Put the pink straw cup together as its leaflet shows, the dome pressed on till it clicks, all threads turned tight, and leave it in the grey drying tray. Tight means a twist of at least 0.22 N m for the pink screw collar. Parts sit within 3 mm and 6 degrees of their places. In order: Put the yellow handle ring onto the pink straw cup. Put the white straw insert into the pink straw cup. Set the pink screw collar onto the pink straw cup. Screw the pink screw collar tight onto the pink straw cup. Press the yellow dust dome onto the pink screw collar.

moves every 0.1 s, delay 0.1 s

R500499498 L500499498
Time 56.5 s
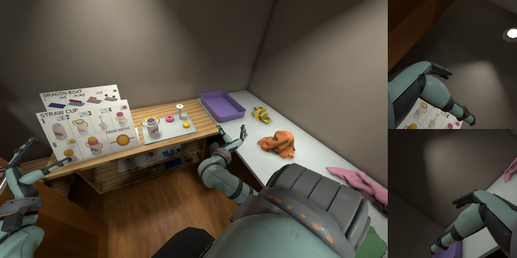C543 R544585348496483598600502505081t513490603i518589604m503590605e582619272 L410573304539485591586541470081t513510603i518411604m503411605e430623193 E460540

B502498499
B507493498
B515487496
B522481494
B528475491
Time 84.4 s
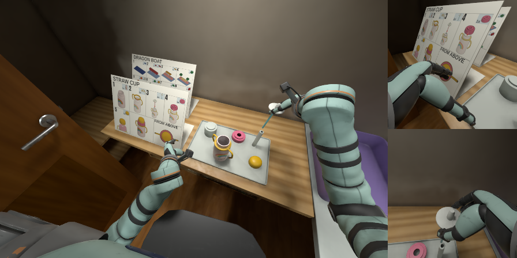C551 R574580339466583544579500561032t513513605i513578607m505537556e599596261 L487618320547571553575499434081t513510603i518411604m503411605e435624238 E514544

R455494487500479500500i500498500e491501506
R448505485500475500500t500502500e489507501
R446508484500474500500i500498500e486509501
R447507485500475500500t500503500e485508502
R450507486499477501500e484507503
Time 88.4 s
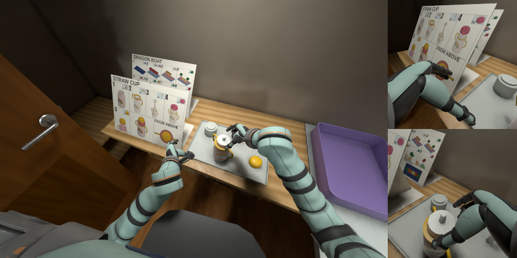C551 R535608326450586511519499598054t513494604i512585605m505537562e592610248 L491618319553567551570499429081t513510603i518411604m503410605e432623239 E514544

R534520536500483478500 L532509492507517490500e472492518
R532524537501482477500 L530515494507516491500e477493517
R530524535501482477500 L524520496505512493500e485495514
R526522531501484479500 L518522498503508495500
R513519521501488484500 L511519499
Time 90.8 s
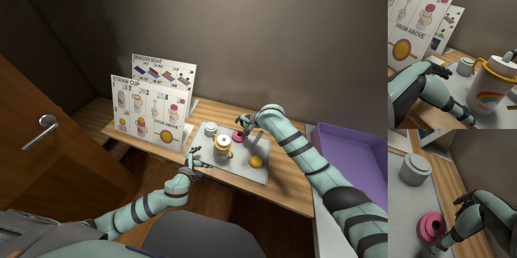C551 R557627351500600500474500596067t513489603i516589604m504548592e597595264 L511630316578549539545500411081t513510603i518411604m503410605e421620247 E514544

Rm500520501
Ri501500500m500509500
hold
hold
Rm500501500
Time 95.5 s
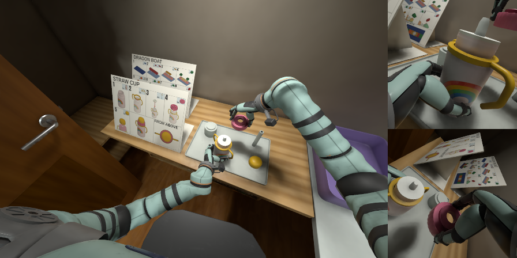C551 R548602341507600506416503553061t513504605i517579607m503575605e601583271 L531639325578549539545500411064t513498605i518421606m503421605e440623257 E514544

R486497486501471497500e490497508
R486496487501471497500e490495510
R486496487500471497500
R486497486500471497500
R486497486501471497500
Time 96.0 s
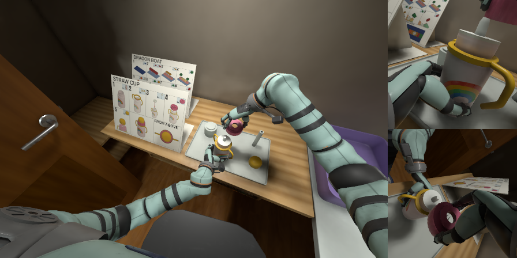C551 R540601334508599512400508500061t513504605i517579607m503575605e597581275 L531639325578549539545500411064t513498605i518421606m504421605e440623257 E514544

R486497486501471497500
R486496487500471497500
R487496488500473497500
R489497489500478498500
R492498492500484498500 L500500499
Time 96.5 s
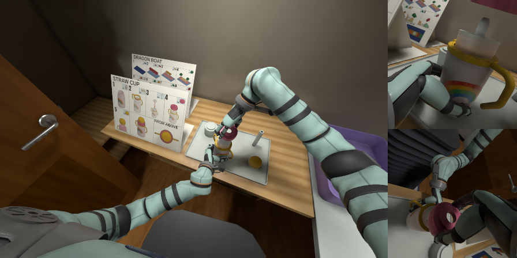C551 R533600327505598518416514448061t513504605i517579607m503575605e591575281 L531639325578549539545500411064t513498605i518421606m504421605e440623256 E514544

R496498495500491499500
hold
hold
hold
hold
R500509499497501497500
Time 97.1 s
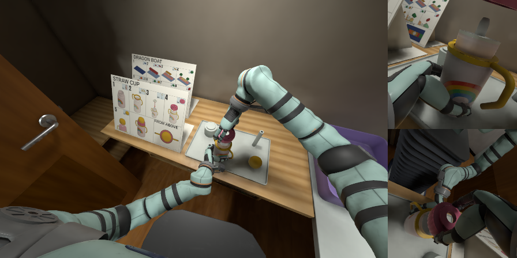C551 R531599325504598518425515436061t513504605i517579607m503575605e589574283 L531639325578549539545500411064t513498605i518421606m504421605e440623257 E514544

R499518498495502495500e490506501
R499517498496501496500e491509500
R500512499
R500508500
R500504501
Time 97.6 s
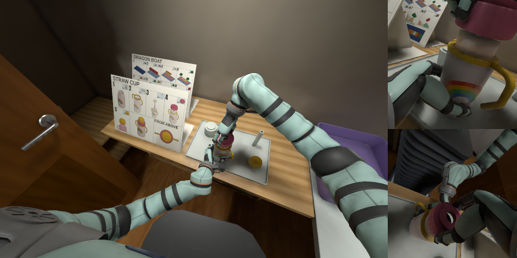C551 R531607325510599513425515436061t513504605i517579607m503575605e587576282 L531638325578549539545500411064t513498605i518421606m504421605e440623256 E514544

R501502502
R501500503
R500500503498500500500
R501501503495500501500
R501503502492500502500
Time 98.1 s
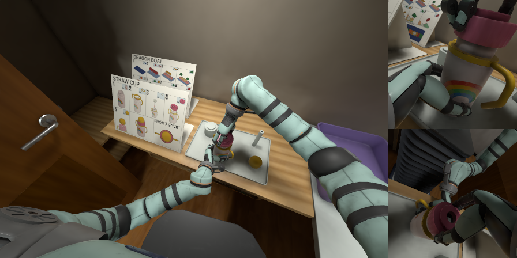C551 R531609326509599511425514436061t513504605i517579607m504576605e585577283 L531638325578549539545500411064t513498605i518421606m504421605e440623257 E514544

R500503501489500503500
R500502501491500502500
R500501499494500501500
hold
hold
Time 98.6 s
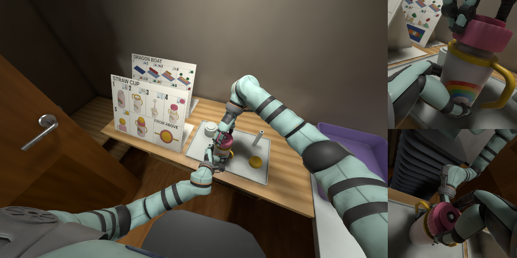C551 R531611326506600495425501434061t513504605i517579607m504576605e581574285 L531638325578549539545500411064t513498605i518421606m504421605e440623256 E514544

hold
R500500499500501500500t503538492i499481501m500484498
R500502499500505500500
R500502499500518500500
R501500500500532500500t503540492
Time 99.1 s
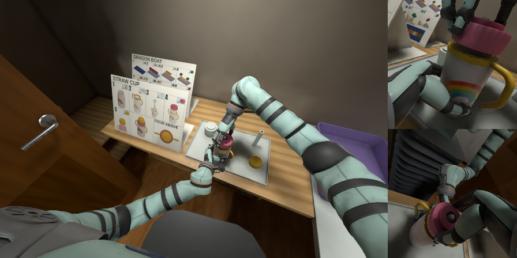C551 R531611326505600494420500440061t513503605i517579607m503575605e582575285 L531638325578549539545500411064t513498605i518421606m504421605e440623256 E514544

R502501500501543499500
R502501499501551499500e528526471
R502501499501554500500
R502501499501554500500
R501501498500554500500e517517475
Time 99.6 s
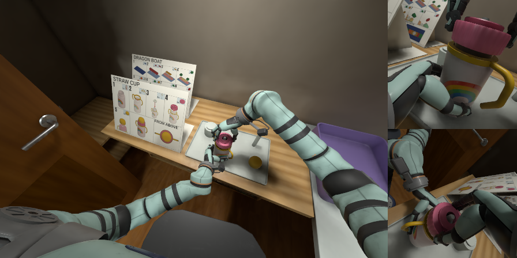C551 R531612327499600492403501523061t513503605i517578607m503574605e595586273 L531639325578549539545500411064t513498605i518421606m504421605e440623257 E514544

R501501498500554500500
R500501498500554499500e501514487
R499501498500554499500
R499501498500554500500e481514501
R499501498500551500500
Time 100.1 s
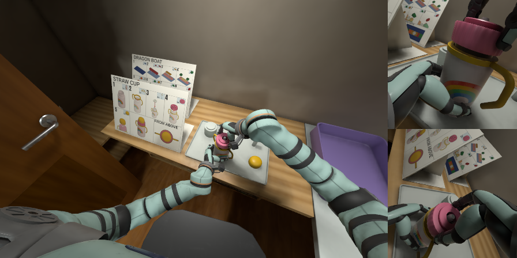C551 R531612326492600497469500595061t513503605i517578607m503574605e599594264 L531639326578549539545500411064t513498605i518421606m504421605e440623257 E514544

R499500498500536499500
R498500499500521499500
R499500499500514499500
R499500499499512499500
R499500499499512499500
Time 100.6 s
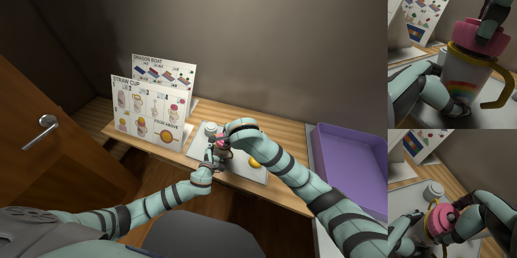C551 R531612326492600502521499598061t512503605i517578607m503574605e588599266 L531639325578549539545500411064t513498605i518421606m504421605e440623257 E514544

R499500499500511500500
R499500499500507500500
hold
R499500499
hold
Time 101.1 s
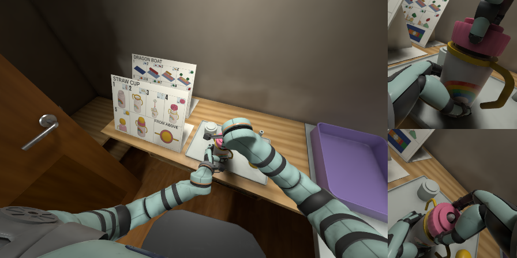C551 R531612326492600504533499594061t512503605i517578607m503574606e583601266 L531639325578549539545500411064t513498605i518421606m504421605e440623257 E514544

Rt502531496i500487501m501489499
R499500499499500500500t501511500i500496501m500496500
R499501499t500499500i500501500m500501500
R499501499499499500500t500499500i500502500m500501500
Rt500498500m500502500
R500500499499499500500t501498500m500502500
R499500499499498500500t501494500i500502500m500507500
R499499499500497500500t501492499i500506498m501511499
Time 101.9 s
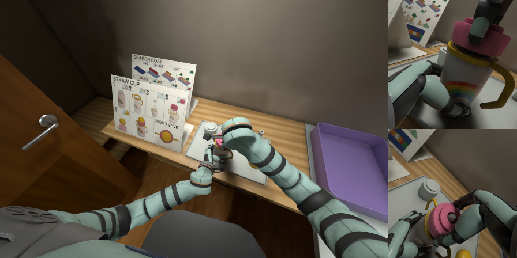C551 R531612326492600502532500595067t512499605i517580607m502577606e583601266 L531639325578549539545500411064t513498605i518421606m504421605e440623257 E514544

R500499499500494499500i501508497
R500499499500482499500i501508498m501505500
R499499499499468498500i501504499
R500498499500457497500
R500498499500450498500
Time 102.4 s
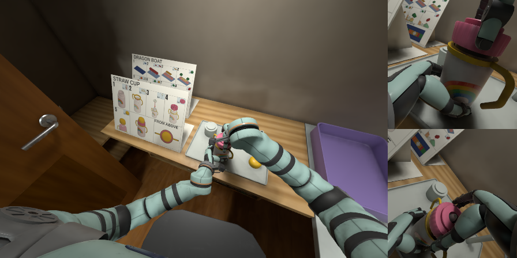C551 R531612326494600500505500600081t513492604i518590604m504588605e591597266 L531639325578549539545500411064t513498605i518421606m504421605e440623257 E514544

R500498499501447498500
R501498499502447499500e516487499
R501498499502447499500i500499500
R501498500501447500500e499488511
R501498501500447501500
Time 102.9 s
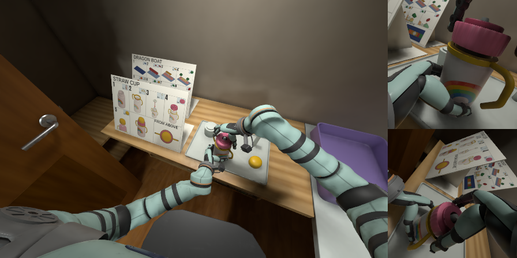C551 R531613325501600500420501560081t513492604i518588604m504588606e602588266 L531639325578549539545500411064t513498605i518421606m504421605e440623257 E514544

R501498501500447501500e483486523
R500498501500447500500
R500498501500448500500
R500497501499453500500
R499497500499463500500
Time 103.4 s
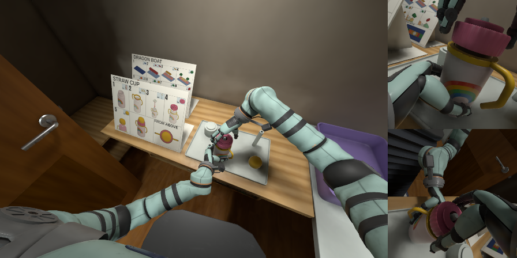C551 R532613326500600501406501465081t513492604i518588604m504588606e593580278 L531639325578549539545500411064t513498605i518421606m504421605e440623257 E514544

R499498500500479500500
hold
hold
hold
R500498499t500506501i500494501m500498500
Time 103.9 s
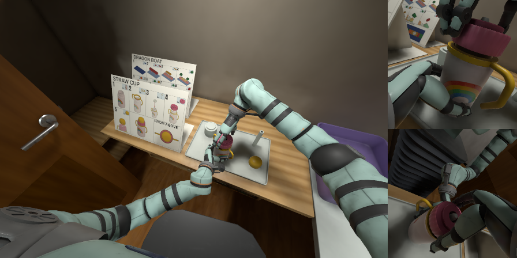C551 R532612326500600500424500435081t513492604i518588604m504588606e586575283 L531639325578549539545500411064t513498605i518421606m504421605e440623256 E514544

R500498499500499500500t500508501i500492501m500496500
Rt500508501i500492501
R500499499500500500500t500506500i500494500m500496500
Rt500505500i500499500m500496500 Lt500465494
Rt500504500m500496500
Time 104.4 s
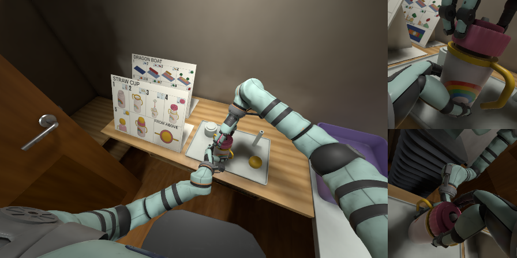C551 R532612326500600500425500434070t513500605i518580605m504584606e586575283 L531639325578549539545500411064t513498605i518421606m504421605e440623257 E514544

Rt500505500i500501500m500496500
Rt500505500m500496500
Rt499500500m500499500
Rt500513500i499489501m500496500
Rt501528496i499479500m500491499
Rt503540491i499472499m500486499
R500499499500503500500
R499499499500517500500t503539490i499472497m500485498
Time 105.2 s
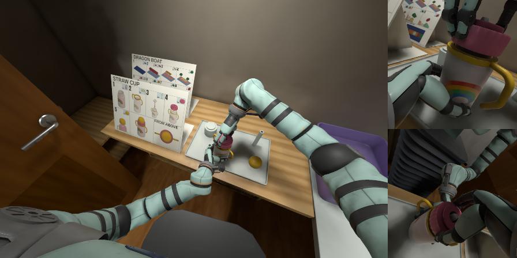C551 R532612326500600500424500435060t513506605i518579605m503579605e586575283 L531639325578549539545500411064t513498605i518421606m504421605e440623256 E514544

R499499498500532500500e519517483
R500499497500544500500
R500499498500551500500
R500499498501553500500e524519472
R499499498501553501500
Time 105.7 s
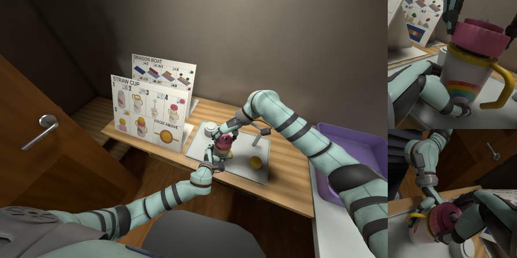C551 R532613326501600500401501513060t513506605i518578605m503578605e599584271 L531639325578549539545500411064t513498604i518421606m504421605e440623257 E514544

R498499499501554501500e513513481
R498500499500553500500
R498500499500553500500e495512495
R497499499501554500500
R497500500501554500500
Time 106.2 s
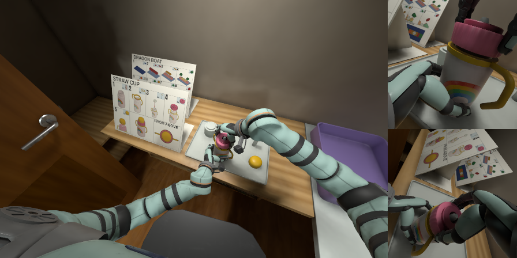C551 R531612325500600499450501587060t513505605i518577605m503578605e602589266 L531638325578549539545500411064t513498604i518421606m504421605e440623257 E514544

R498499500501551500500
R498499500501536499500
R498499500500520499500
R499499500500513499500
R500499500500512499500
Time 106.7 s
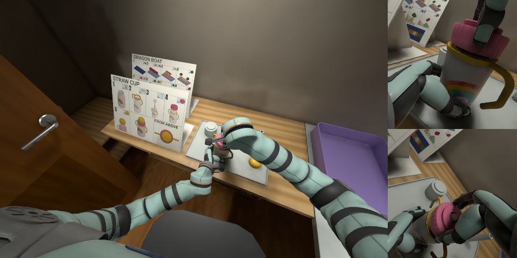C551 R530613326499600500516500599060t512505605i518577605m503578605e590595269 L531638325578549539545500411064t513498604i518421606m504421605e440623257 E514544

R499499499500512499500
R499499500500511498500
R499499500500506498500 Lt502465495
R499499499500502499500
R500499499
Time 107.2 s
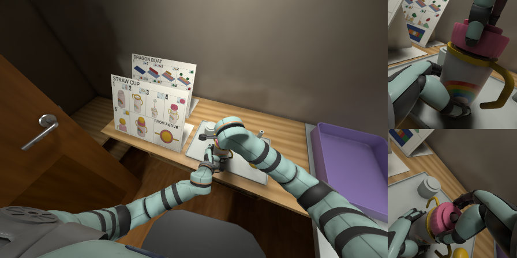C551 R530613326500600500533500594060t511505605i518577605m503578605e583598269 L531638325578549539545500411064t513498605i518421606m504421605e440623257 E514544

hold
Rt504531495i499480500m501490500
Rt501511500i500493501m500497500
Rt500499500i500501500m500501500
R500499499500499500500t500499500i500501500m500501500 L500500499
Rt500499500i500502500m500502500
R500499499500499500500t500499500i500502500m500502500
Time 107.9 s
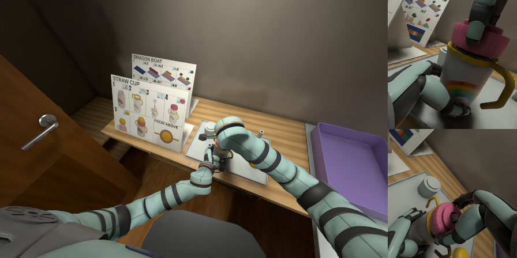C551 R530613326500600500533500595065t511503604i518580605m503580605e583598269 L531638325578549539545500411064t513498605i518421606m504421605e440623257 E514544

Rt501495499i500505500m500505500
R500498499500498500500t501488499i500507500m500509500
R500498499500494500500t501488499i500507499
R500499499500481500500t501492499
R500499499500467500500t501498500
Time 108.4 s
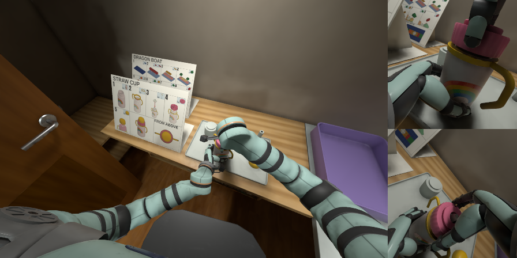C551 R530613326500600500524500597081t512491604i518588605m503589605e584597269 L531638325578549539545500411064t513498605i518421606m504421605e440623257 E514544

R502498498500457500500i500499500m501500500
R502498498500450500500m501498500
R502498499500447501500t500501500
R502498500499447501500e518488495
R502498500499447501500
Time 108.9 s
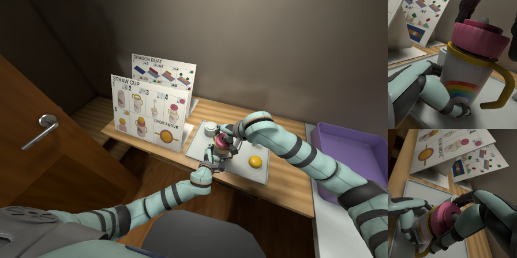C551 R531613325502600500441501581081t513491604i518587605m504588605e602588266 L531639325578549539545500411064t513498605i518421606m504421605e440623257 E514544

R501498500500447501500
R501498501500447502500e490490516
R501498501499447501500
R501498501499446501500
R500497501499447501500
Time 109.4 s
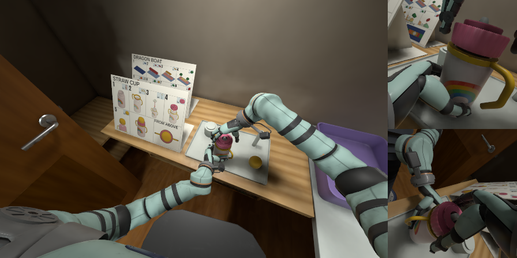C551 R532613326501600500400501494081t513491603i518587604m504588605e600582272 L530639325578549539545500411064t513498605i518421606m504421605e440623257 E514544

R499497501500454500500
R499498501500463500500
R499498500500479500500
R500498499500493499500
hold
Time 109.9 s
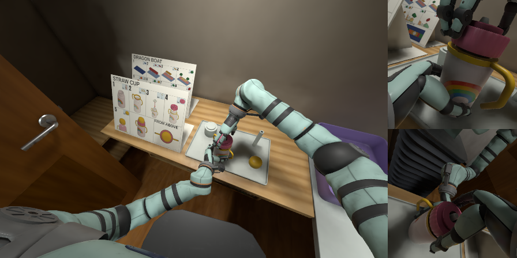C551 R532613326500600500424500435081t513491603i518587604m504588605e587574283 L531639325578549539545500411064t513498605i518421606m504421605e440623256 E514544

hold
R500499499500500500500t500507501i500495501m500497500
Rt500509501i500492501m500495500
Rm500495500
Rt500506500i500495500m500495500
Rt500505500i500501500m500495500
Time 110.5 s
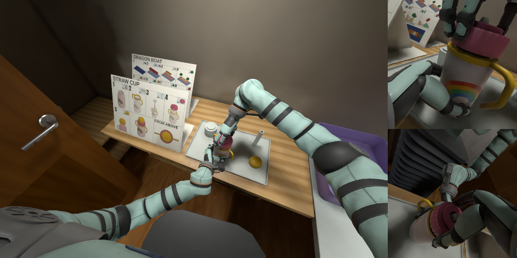C551 R532613326500600500425500434071t513499604i518581605m504583605e587573284 L531639325578549539545500411064t513498605i518421606m504421605e440623256 E514544

R500498500t500505500m500495500
Rt500506500m500499500
Rt500506500
Rt500507500i499495501m500497500
Rt501521498i499485501m500491500
Rt502535493i499475500m500485499
Rt503538491i499474499m500484499
R500499499500503500500t503539490i499473498m500483498
R500499498500516500500
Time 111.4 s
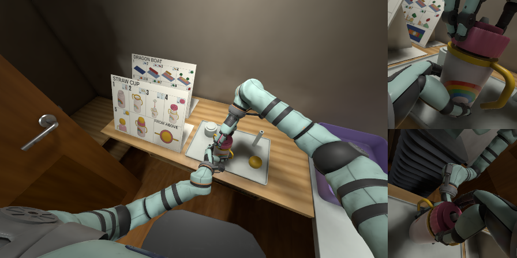C551 R532613326500600500425500434061t513507605i518579606m503580605e587573284 L531639325578549539545500411064t513498605i518421606m504421605e440623256 E514544

R499499497500532500500e520517483
R500499497501544500500
R500499498501551500500
R499499498500553501500
R499499498500554501500e521514476
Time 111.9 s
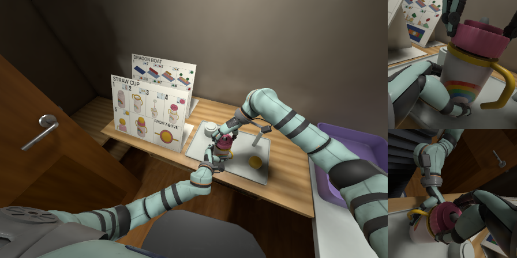C551 R532613326501600500400501502060t513506605i518579605m503579605e601582272 L531639325578549539545500411064t513498605i518421606m504421605e440623257 E514544

R498500498501554500500
R498500498501553500500e505510488
R498500499501553501500
R497500499501554500500
R497500499500554500500e474514509
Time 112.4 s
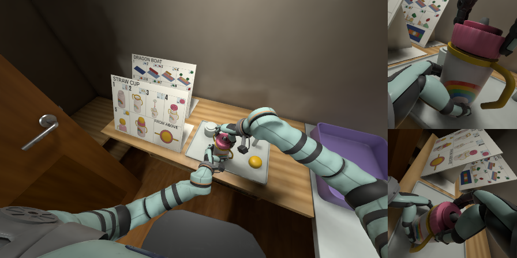C551 R531613325500600500441500581060t513506605i518579606m503579605e604586266 L531639326578549539545500411064t513498605i518421606m504421605e440623257 E514544

R497499500500553500500
R497499500501547499500
R498499501501537498500
R499499500501521498500
hold
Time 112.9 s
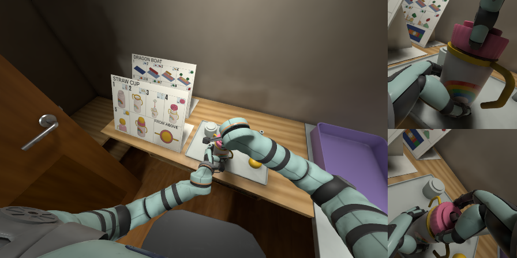C551 R531613326499600500527500596060t513506605i518578606m503579605e588594271 L531639325578549539545500411064t513498605i518421606m504421605e440623257 E514544

R500499499500501499500
hold
Rt501531494i500481500m501489499
Rt500511500i500494501m500496500
Rt500499500i500501500m500501500
R499499499500499500500t500499500i500501500m500501500
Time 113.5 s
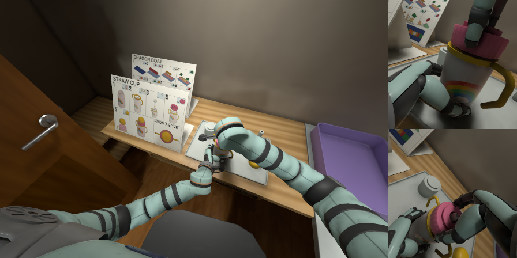C551 R530613326500600500533500594062t512505605i518579606m503579605e585595271 L531639326578549539545500411064t513498605i518421606m504421605e440623257 E514544

Rt500499500i500502500m500502500
R500499499500499500500t500499500i500502500m500502500
R500498499500498500500t501495499i500505500m500505500
R500498499500497500500t501487499i500507499m500509500
R500499499500494500500i500506499m500507500
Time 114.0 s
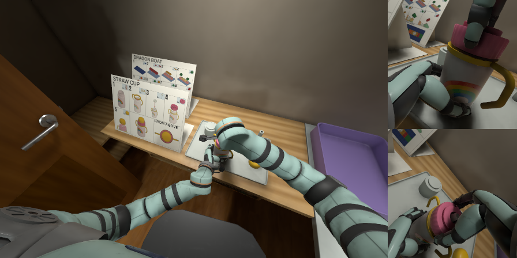C551 R530613326500600500530500595071t512501604i518585605m503584605e586594271 L531639325578549539545500411064t513498605i518421606m504421605e440623257 E514544

R500499499500482500500
R501499498500468500500t500498500
R502498498500457500500
R502498499500450500500m500499500
R502498499500447501500t500501500i500499500
